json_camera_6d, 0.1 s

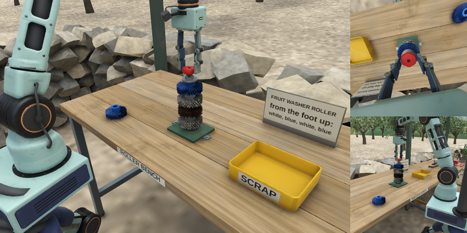R 48 -172 866, 5 88 48, -74 -29 60, 54. Base. Camera 523, -5 -88 -48
{"arm": {"position": [0.048, -0.172, 0.866], "rotation": [-0.666, 0.387, -0.637, -0.744, -0.290, 0.602], "gripper": 0.054}, "base": [0.000, 0.000, 0.000]}

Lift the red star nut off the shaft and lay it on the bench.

{"arm": {"position": [0.048, -0.173, 0.866], "rotation": [-0.574, 0.418, -0.704, -0.818, -0.242, 0.522], "gripper": 0.035}, "base": [0.000, 0.000, 0.000]}
